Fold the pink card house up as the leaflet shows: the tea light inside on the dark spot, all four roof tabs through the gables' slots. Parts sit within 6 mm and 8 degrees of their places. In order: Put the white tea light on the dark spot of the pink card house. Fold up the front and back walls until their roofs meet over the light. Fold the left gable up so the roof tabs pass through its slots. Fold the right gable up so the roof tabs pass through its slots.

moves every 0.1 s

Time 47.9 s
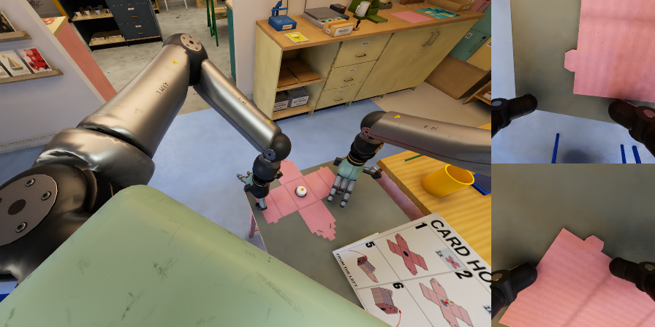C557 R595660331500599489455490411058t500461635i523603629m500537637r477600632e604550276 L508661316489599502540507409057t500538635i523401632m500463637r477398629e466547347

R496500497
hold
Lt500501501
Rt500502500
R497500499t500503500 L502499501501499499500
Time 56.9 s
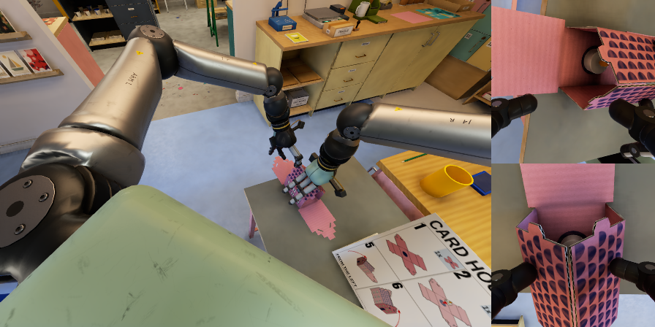C557 R558640318500600500409500458059t500461636i523603629m500537637r477600632e607540272 L542637345534588467543454422058t500539636i523401632m500463637r477398629e449545348

Rt500501499 L487504526501483507500t500500499e497497500
R500500499 L493506519501478509500
L496508514501473510500
L497509512501471511500
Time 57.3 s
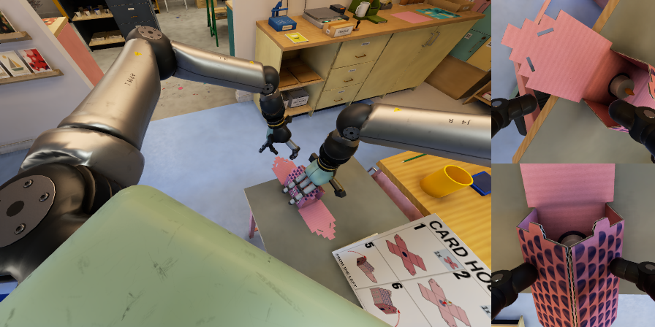C557 R558641318500600500409500458058t500462635i523603629m500537637r477600632e607540272 L539641353531593479573462443058t500539635i523401632m500463637r477398629e448545348

Rm500499500 L497509510501472512500
L498509511502470512500
L499509512502470511500
L498510511501471511500
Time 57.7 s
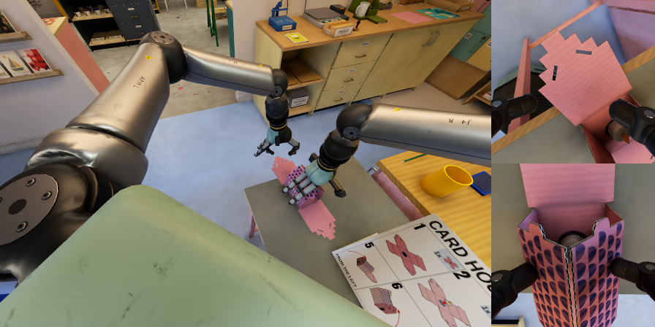C557 R558641318500600500409500458058t500462635i523603629m500537637r477600632e607540272 L538646359521597492596478481058t500539635i523401632m500463637r477398629e453547348

Rt500500501 L498510511501471512500
L498509512501471512500
L498510512502472511500
L499512510502475510500
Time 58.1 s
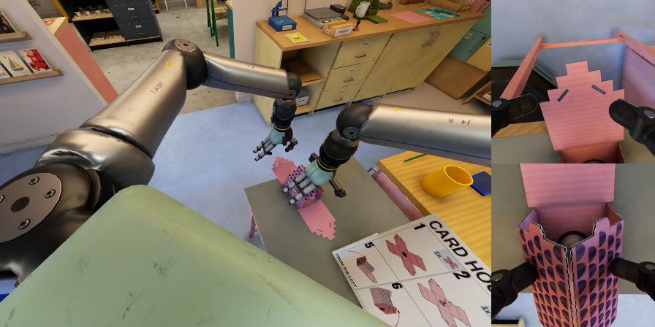C557 R558641318500600500409500458058t500462636i523603629m500537637r477600632e607540272 L536651364506600498597494523058t500539635i523401632m500463637r477398629e464550347

L499514508501479508500
L499517505501485506500
L499518503501491504500
L499512501
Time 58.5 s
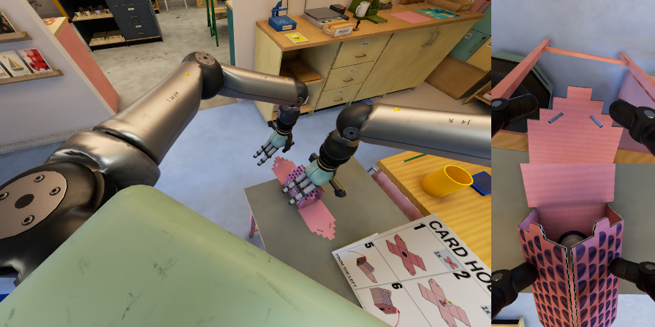C557 R558641318500600500409500458058t500462636i523603629m500537637r477600632e607540272 L536659367498600499591502542058t500539635i523401632m500463637r477398629e473555345

L499503500500499500500
Rm500498500 L499499499
hold
hold
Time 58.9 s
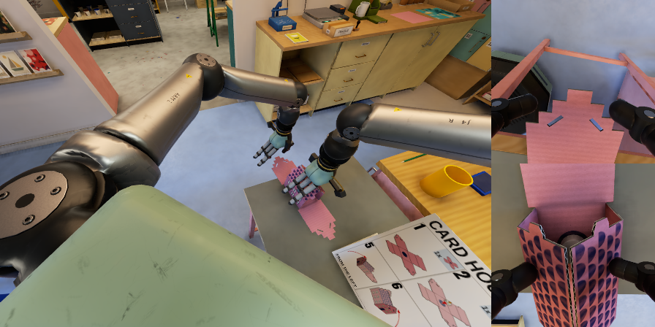C557 R558641318500600500409500458058t500461636i523603629m500537637r477600632e607540272 L536659367498600499591502542058t500539635i523401632m500463637r477398629e473556345

Rm500499500
L501501499t500496496m500503496
L503504500501501500500t500493494m500507494
L504506500t500490494m500510494
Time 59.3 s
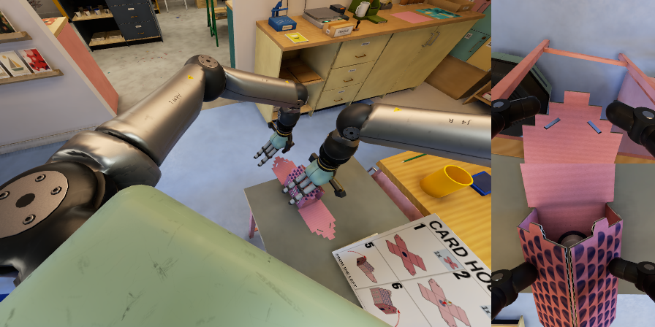C557 R558641318500600500409500458058t500461636i523603629m500536637r477600632e607540272 L537660367498600500591502542049t500534632i523401632m500468633r477398629e474557344

Rt500500499 L502506500t500496500m500502500
L500506500t500494500i500499499m500511497r500502502
L500505499500500500500t500504501i500497497m500499499r500500499
L500505499t500501498m500500498
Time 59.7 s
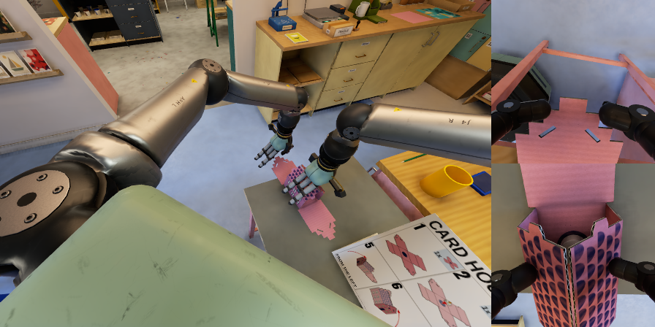C557 R558641318500600500409500458058t500461635i523603629m500536637r477600632e607540272 L537663367498600499591502542038t500531630i523401633m500474631r477399631e476558344

L499505499t500501499m500500499r500499499
Rm500500499 L499505499t500498499m500502500
Rm500501500 L500504499t500495500
L500503498t500491497i500498498m500510496r500499499
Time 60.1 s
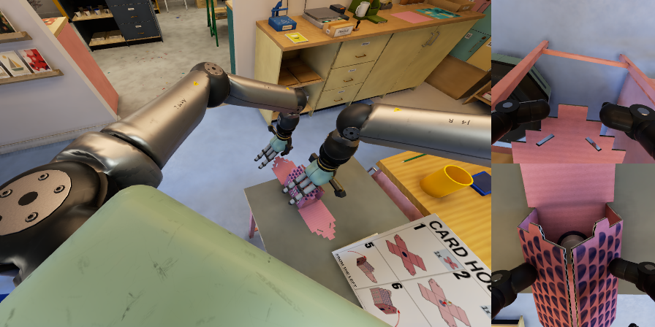C557 R558641318500600500409500458058t500461635i523603629m500537637r477600632e607540272 L537666367498600499591502542038t500530629i523401633m500474630r477400631e476560343

Rt500500501 Lt500498500i500496496m500501500r500498498
L499499499t500498499i500496497m500504499
Rm500499500 Lt500501501m500496502r500496496
hold
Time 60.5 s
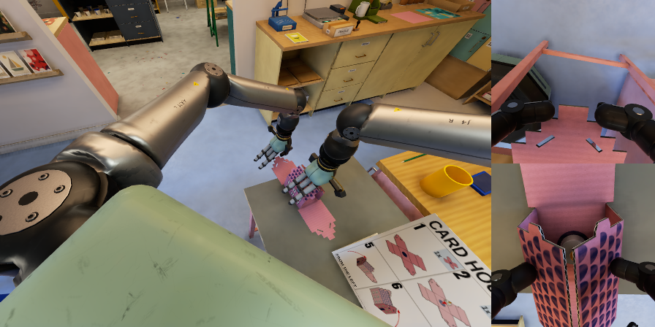C557 R558641318500600500409500458059t500461636i523603629m500537637r477600632e607540272 L537666367498600500591502542031t500526629i523399631m500478630r477400632e476560343

Rt500501500 Lt500498500i500498498m500502501r500497497
Lt500495500m500507501
Lt500491500m500511500
Lt500489500m500505500
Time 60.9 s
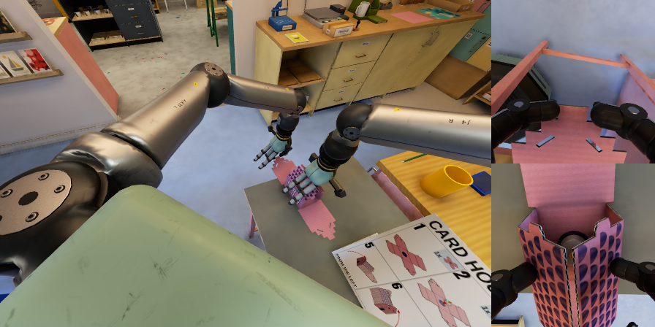C557 R558641318500600500409500458059t500461636i523603629m500537637r477600632e607540272 L537666367498600500591502542020t500521629i523398629m500484631r477401632e476560343

Lt500491500m500505500r500497497
Lt500502499m500502499
Lt500502498i500504503m500507497r500499499
L499499499i500506505m500507496r500502502
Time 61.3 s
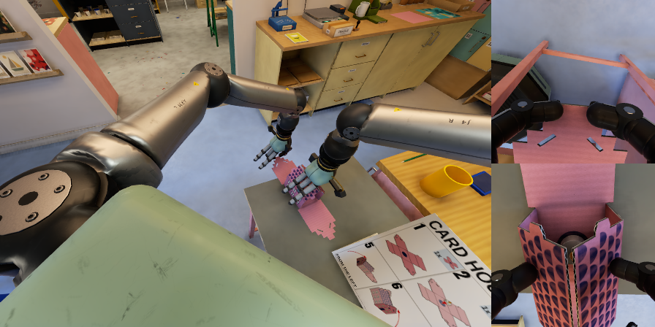C557 R558641318500600500409500458058t500461636i523603629m500537637r477600632e607540272 L537666367498600500591502542017t500520629i523400631m500485631r477402633e476560343

Rm500498501 Lt500498498i500506505m500507497r500503503
L499495499i500506505m500506498r500504503
L500488498t500496499i500506505
Rm500499500 L500482497i500507505r500502501
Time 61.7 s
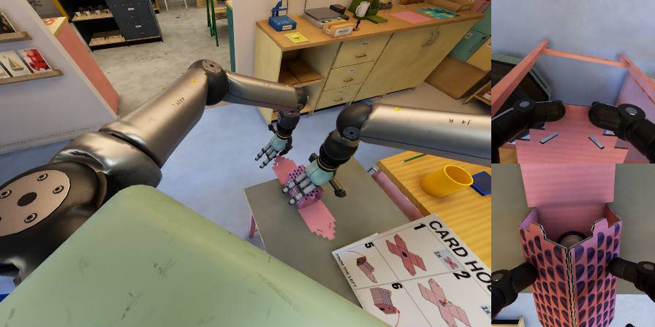C557 R558641318500600500409500458057t500461636i523603629m500536638r477600632e607540272 L537663367498600500591502541017t500521629i523406636m500486631r477408638e475559344

L501476496
L502471493t500496498i500502501
Re499502501 L504467489i500504502m500507497r500498499e501475500
Rm500501500 L506466485498500500500i500505503r500499499e502471500
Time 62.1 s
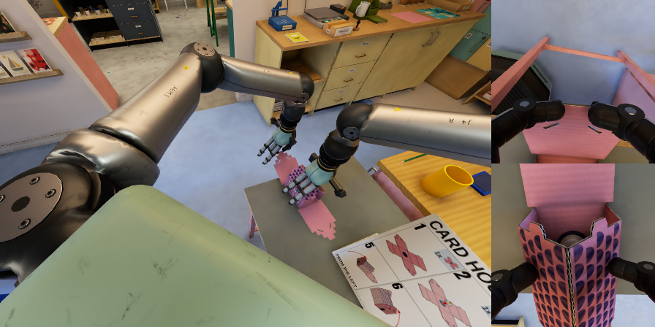C557 R558641318500600500409500458057t500462636i523603629m500536638r477600632e607540272 L538652365499600500591501542017t500521629i523411639m500486631r477411640e474551345

L508467481496500498500i500507504e500476499
L509470478494500497500i500507504e501480498
L510473474492500497500r500504502e500482498
L511477472492500497500i500504502r500506503
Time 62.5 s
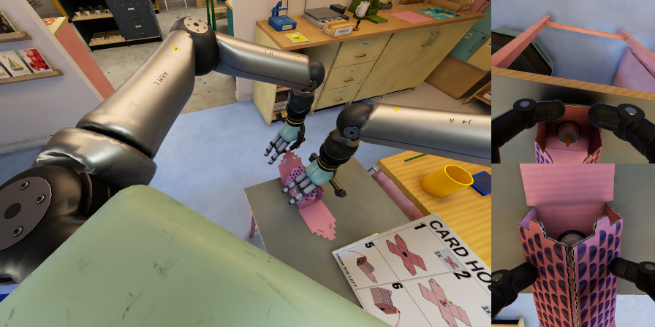C557 R558641318500600500409500458058t500461636i523603629m500537638r477600632e607540272 L543637354503599490591501541017t500521629i523418644m500486631r477412640e473540344

Rm500500499 L512481471492500497500
L512486472493500497500i500502501r500506503
Rm500499499 L511490473494500498500i500502501r500506503
Rm500499500 L508494480496500498500
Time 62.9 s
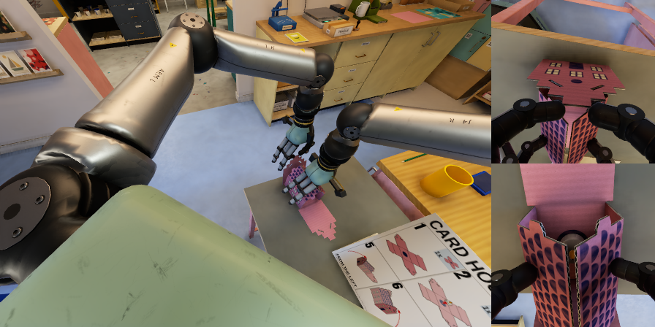C557 R558640318500600500409500458059t500461636i523603629m500537637r477600632e607540272 L548631342507598481591502541017t500521629i523421645m500486631r477419644e472539344

L505497489498500499500
hold
hold
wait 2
R500500499m500499500
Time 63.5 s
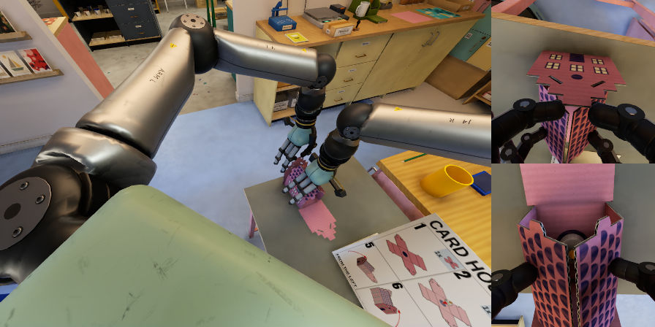C557 R558640318500600500409500458058t500461636i523603629m500537637r477600632e607540272 L549631341507598480591502541017t500521629i523421645m500486631r477421645e473539344

R501501500
hold
hold
hold
Rm500498501
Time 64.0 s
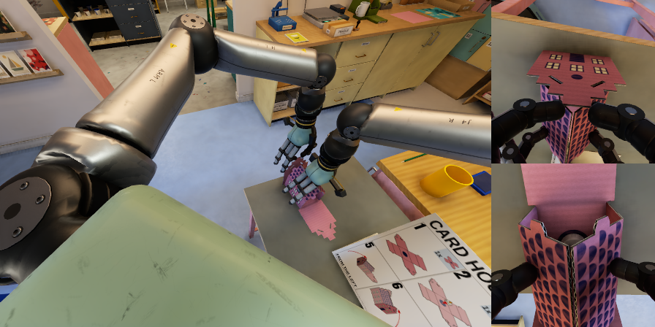C557 R559641319500600500409500458058t500462636i523603629m500537637r477600632e607540272 L549631341507598480591502541017t500521629i523421645m500486631r477421645e473539344

hold
R501500499
hold
R500500499
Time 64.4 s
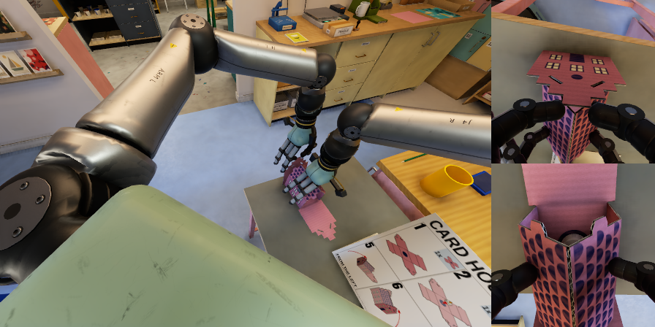C557 R559641319500600500409500458057t500462636i523603629m500536638r477600632e607540272 L549631341507598480591502541017t500521629i523421645m500486631r477421645e473539344

hold
Rm500500499
Rm500501500
R499499498
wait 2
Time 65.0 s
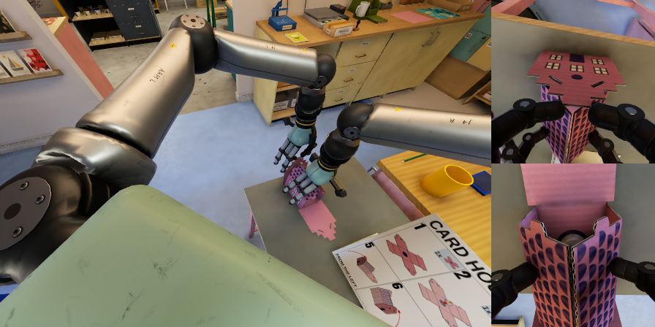C557 R559641318500600500409500458058t500462636i523603629m500537638r477600632e607540272 L549631341507598480591502541017t500521629i523421645m500486631r477421645e473539344

hold
R500498499
R500496500
hold
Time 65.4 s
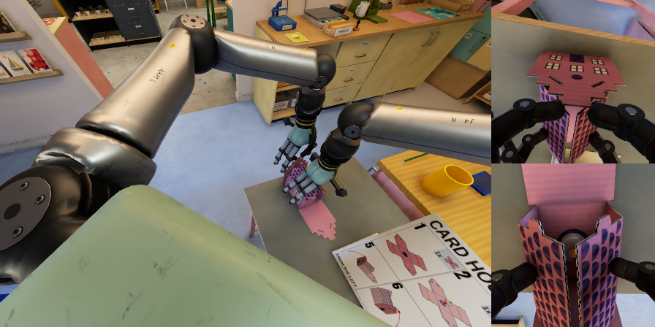C557 R559640318500600500409500458058t500461636i523603629m500537638r477600632e607539272 L549631341507598480591502541017t500521629i523421645m500486631r477421645e473539344

R500498499
Rm500499499
hold
R500500499
R500501499
R500502499
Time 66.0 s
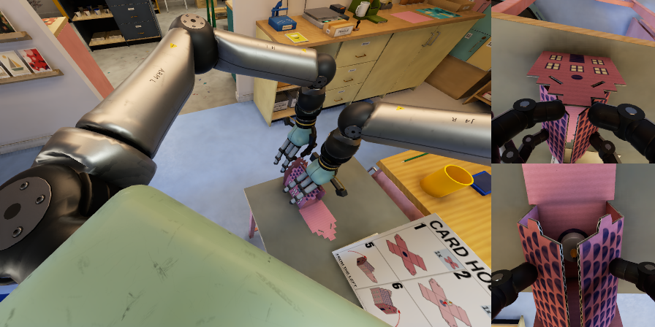C557 R559640318500600500409500458058t500462636i523603629m500537637r477600632e607539272 L549631341507598480591502541017t500521629i523421645m500486631r477421645e473539344

Lm500507495r500501500
hold
Rm500500501
hold
R500500499499500501500t500499500
R502498500497500507500
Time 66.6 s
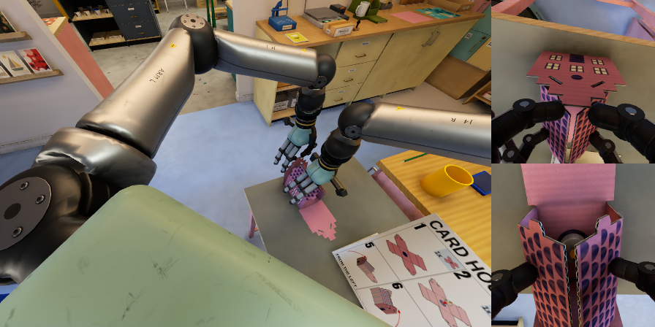C557 R559640318498600499409498458058t500462635i523603629m500537637r477600632e608540272 L549631341507598480591502541017t500521629i523421645m500486631r477422645e473539344

R505495501495500514500
R506494501494500517500
R505494501493500517500
R503493501494500516500
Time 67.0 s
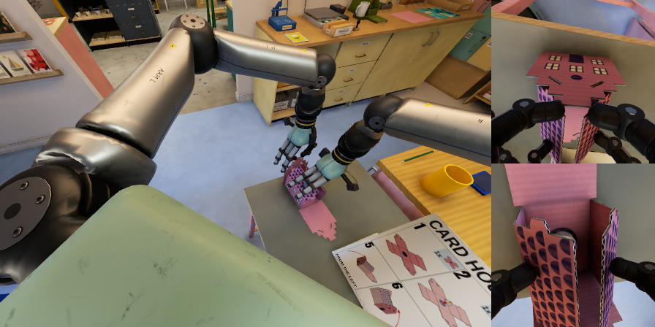C557 R561638319474596490413472460059t500461636i523603629m500537638r477600632e614543267 L549631341507598480591502541017t500521629i523421645m500486631r477422645e472539344

R502494501495500514500
R501497500497500508500t500501500
hold
hold
hold
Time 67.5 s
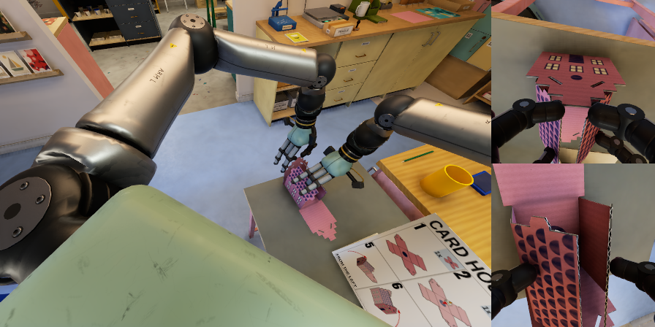C557 R561637320464592486416462461059t500461636i523603629m500537638r477600632e616545265 L549631341507598480591502541017t500521629i523421645m500486631r477422645e472539344

hold
R498500498499500500500
hold
hold
